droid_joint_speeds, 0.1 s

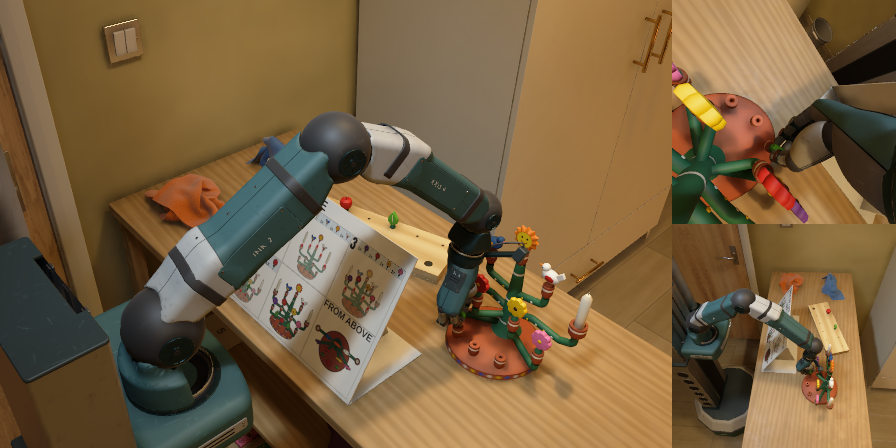R joints 10 46 85 59 160, 604 -100 82, 44 13 -89, -89 -12 -45, 7, tips 15 34 124, 21 56 124, 4 57 125. Torso joints 638. Base. Camera -211 -673 1015, 52 60 -60, 76 -65 1

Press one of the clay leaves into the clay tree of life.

[0.00, 0.05, 0.00, -0.05, 0.00, 1.00, 0.000, 0.000, 0.000, 0.000, 0.000, 0.000, 0.000, 0.000, 0.000, 0.000, 0.000, 0.000, 0.00]
